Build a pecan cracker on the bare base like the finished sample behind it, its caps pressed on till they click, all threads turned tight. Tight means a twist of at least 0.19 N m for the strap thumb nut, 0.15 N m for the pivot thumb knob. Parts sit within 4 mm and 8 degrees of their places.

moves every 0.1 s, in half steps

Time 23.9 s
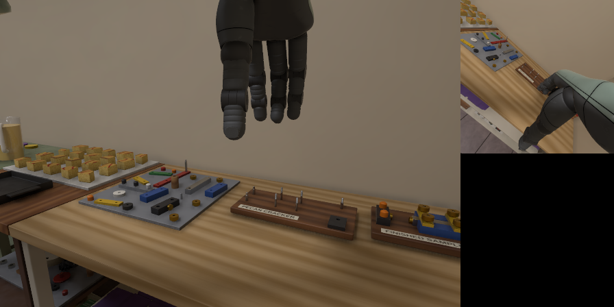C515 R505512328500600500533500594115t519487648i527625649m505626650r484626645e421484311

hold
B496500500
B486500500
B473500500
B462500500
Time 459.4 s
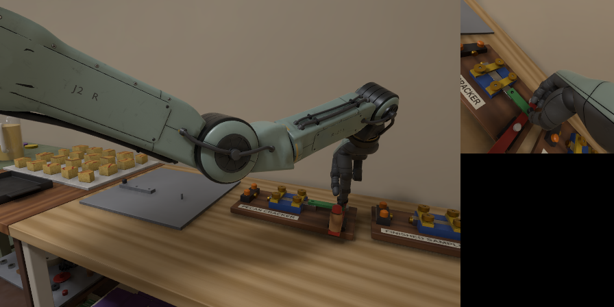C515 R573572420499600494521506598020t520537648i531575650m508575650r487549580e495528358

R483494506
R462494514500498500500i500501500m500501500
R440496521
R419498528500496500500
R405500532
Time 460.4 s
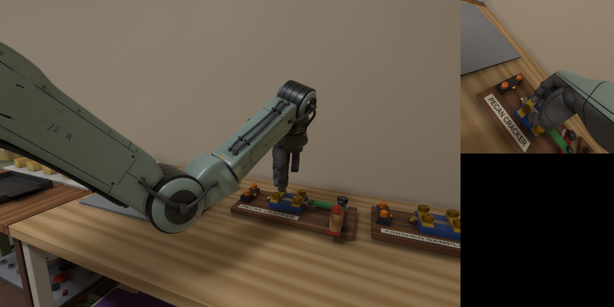C515 R536571433500600495516505599022t520536648i531577650m508576650r487549580e471552362

R401500536500494503500
R401500536499494501500
R401500533499496501500
R401500533501496501500
R401500533501494501500
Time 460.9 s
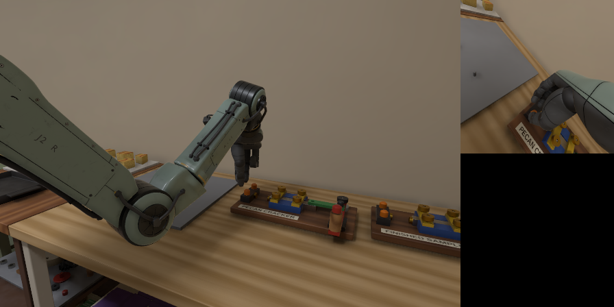C515 R505571444500600495511505599022t520536648i531577650m508576650r487549580e457560365

R401500533
R402502535500496500500
R402500535501494501500
R401500533501494501500
R401500533501496501500
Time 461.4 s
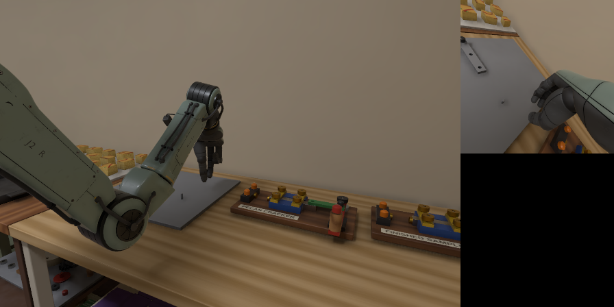C515 R478571454500600496507504600022t520536648i531577650m508576650r487549580e444565368

R401500533501496501500
R402500535501494501500
R402500535501494501500
R401500533503496500500
R401500533503496500500
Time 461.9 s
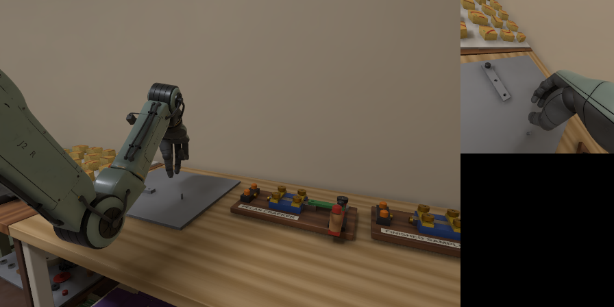C515 R450571463500600497502503600022t520536648i531577650m508576650r487549580e431566372

R401500533501496501500
R402500535501494501500
R401500533
R402500532503496500500
R408500532504496501500
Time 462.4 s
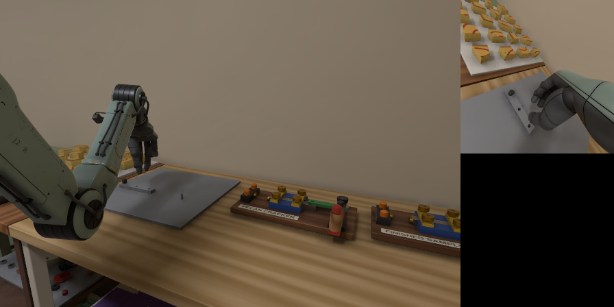C515 R423571473501600498498502600022t520536648i531577650m508576650r487549580e420565376

R415502530503496503500
R436510522501496501500
R458518513
R480524506
R496526502
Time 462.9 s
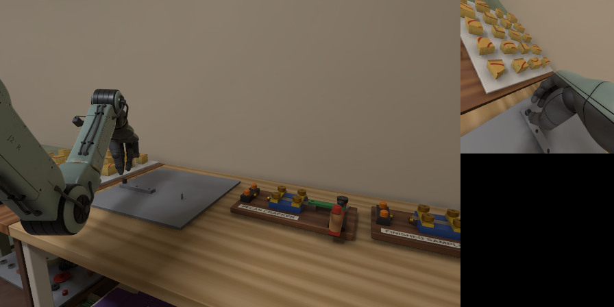C515 R407575479500600499496501600022t520536648i531577650m508576650r487549580e413565378

R501522499
R501514499503500500500
R500506500
R500502500
hold
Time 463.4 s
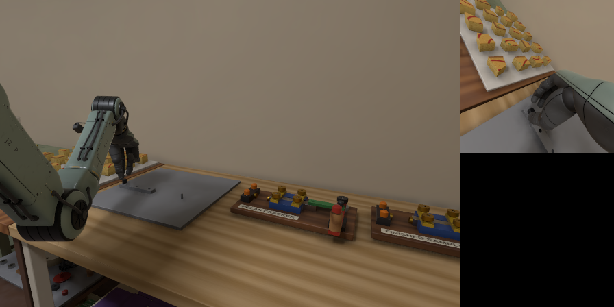C515 R407578479500600500496500600022t520536648i531577650m508576650r487549580e413566375

hold
R500508500
R500514500
R500518500
R500518500
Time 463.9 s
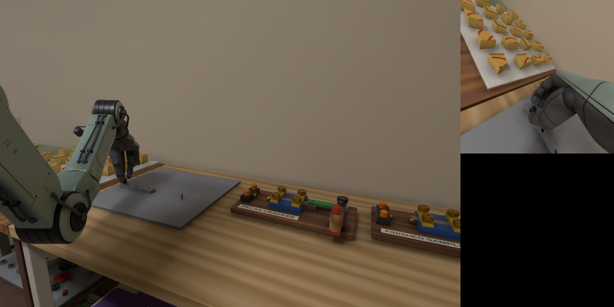C515 R407581479500600500496500600022t520536648i531577650m508576650r487549580e413567374

R500514500
R500508500
R500504500
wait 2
Rt500501500i500499500m500499500
Rt500504500i500495500m500496500
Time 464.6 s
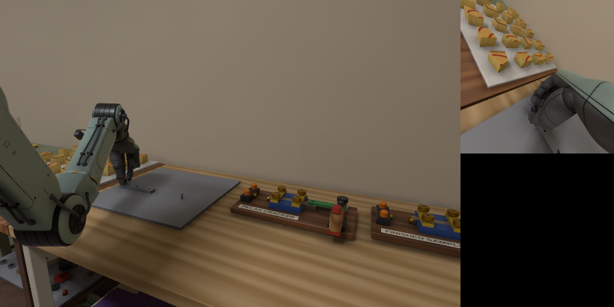C515 R407583479500600500496500600021t520536648i531576650m508576650r487549580e413567373

Rm500496500
Rt500504500i500495500m500495500
Rt500503500i500495500m500495500
Rt500503500i500495500m500495500
Rt500503500i500495500m500495500
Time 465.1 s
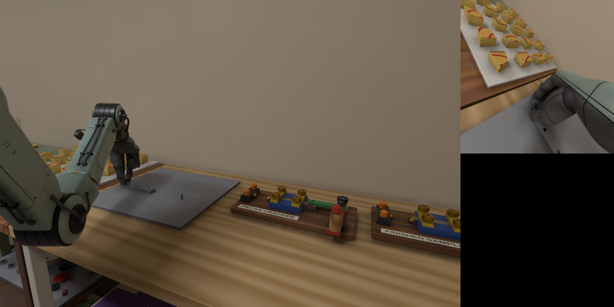C515 R407583479500600500496500600009t520541649i531568650m508569650r487549580e413567373

Rt500499500i500495500m500501500
Rt500503499i499499499m500499499
Rt501508498i499498499m500496498r500500497
Rt501510497i499498498r500500496
hold
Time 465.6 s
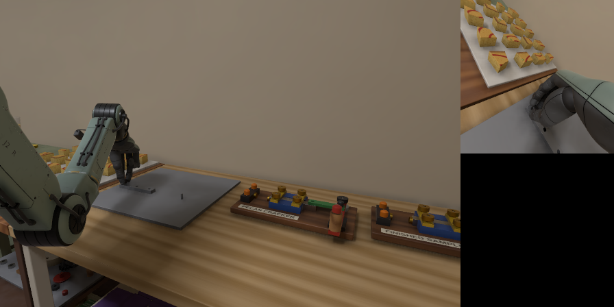C515 R407583479500600500496500600007t520542648i531567650m508568650r487549576e413567373

Ri499495498m500495498r500500497
Rt500507498r500500497
Ri499495499r500500497
R500498500r500501497
R501488499r500501497
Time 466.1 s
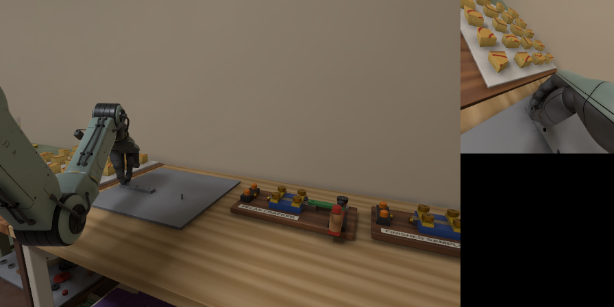C515 R407583479500600500496500600006t520542648i531567650m508568650r487549572e413567373

R501476499
R506458497r500501497
R515444495
R539444487499504501500
R563452479499506501500r500501499
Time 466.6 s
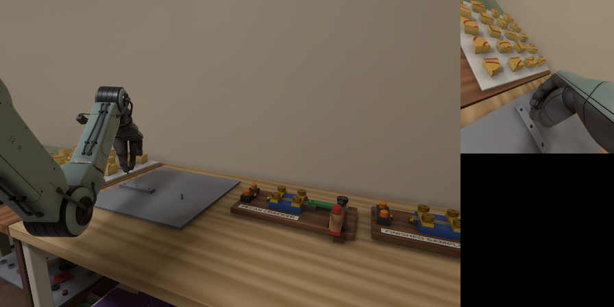C515 R413570476500600500498500600006t520542648i531567650m508568650r487551568e415565377

R585468473499508499500
R598484468499510499500t501510497m499494497
R602496467500510500500t501511497i499495498
R602500467500510500500t501512497i499494498
R602500467497510500500t500508498i499496498m500496498
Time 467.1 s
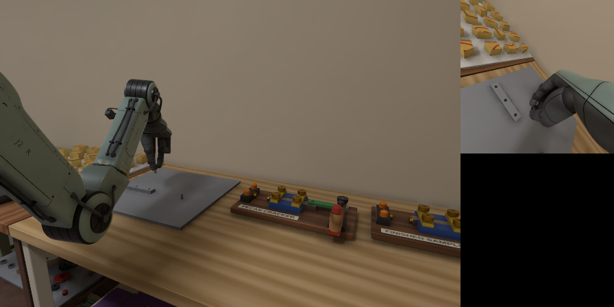C515 R441567467500600501507499600005t520543648i531566650m508568650r487551568e426566374

R603500465499510499500t500507498i499497499
R602500467500512500500m500495498
R602500467499512499500t500508498i499496499m500494498
R602500467499510499500m500495498
R602500467499510499500t500509497m500494497
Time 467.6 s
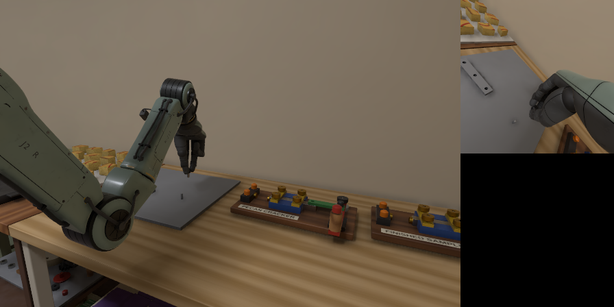C515 R469567458499600500517500599006t520543648i531566650m508568650r487551568e437566370

R602500467500510500500t500511497i498495498
R602500467500510500500m500493497
R602500467500510497500
R602500467500510497500
R601500465500510500500t500511496
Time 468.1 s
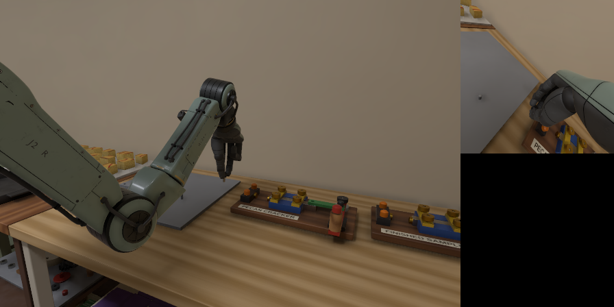C515 R498567448499600500526500597006t520543648i531566650m508568650r487551568e450563366

R601498465500512500500
R602500467499512499500
R601500468500510497500
R602498467501510499500
R602498467501510499500
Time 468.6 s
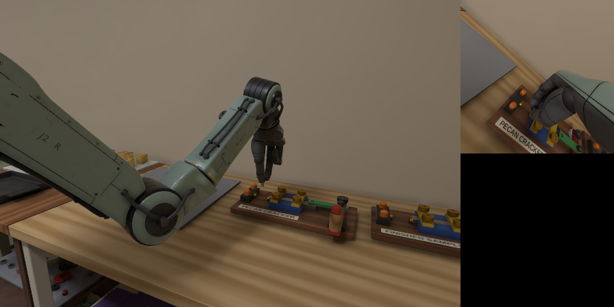C515 R526567438499600500536500593005t520543648i531566650m508568650r487551568e463558363

R602500467500510497500
R601500465499512499500
R598498468500512500500
R590500471501510499500
R569504476500506497500
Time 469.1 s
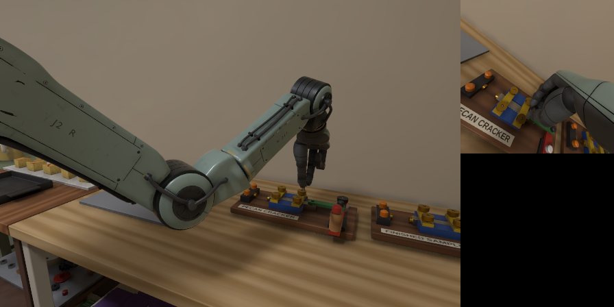C515 R550567430499600500544501590005t520543648i531566650m508568650r487551568e477549360

R545508484500504497500
R522514494
R507518498t500509497i499496498m499494497
R500516500t499507498i500497499m499495498
R500512500
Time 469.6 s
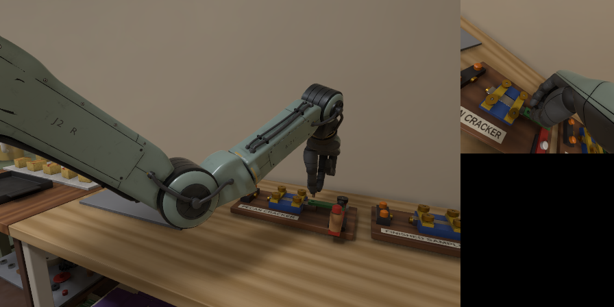C515 R557571428500600500545500589006t520543648i531567650m508568650r487551568e479547359

hold
Ri499497499
R499500501
hold
hold
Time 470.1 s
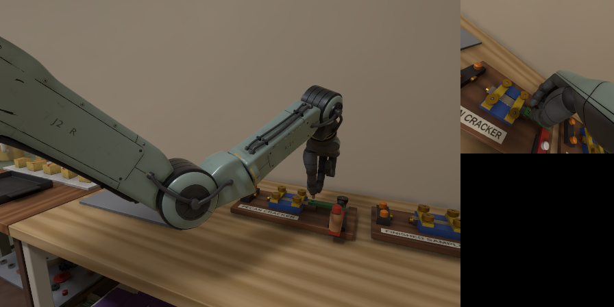C515 R557572428500600500545500589006t520543648i531566650m507568650r487551568e479548359

R499504499
R499508499
R500510500
R500510500
R500508500
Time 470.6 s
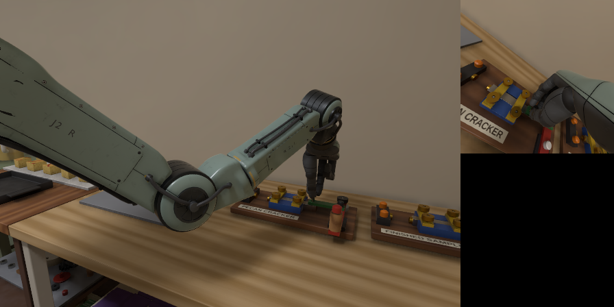C515 R557574428500600500545500589006t520543648i531566650m507568650r487551568e478548358

R500506500
hold
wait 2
R500502500
R499506499
R499510499
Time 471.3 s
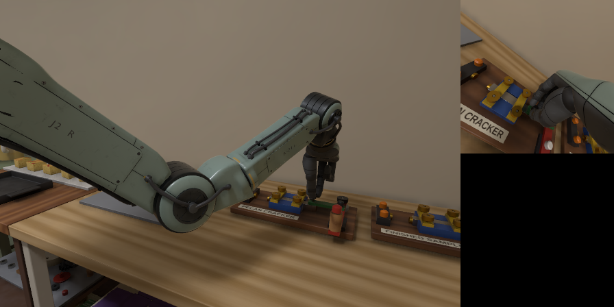C515 R557575428500600500545500589006t520543648i531566650m507568650r487551568e478549358

R500510500
R500508500
hold
R500502500
hold
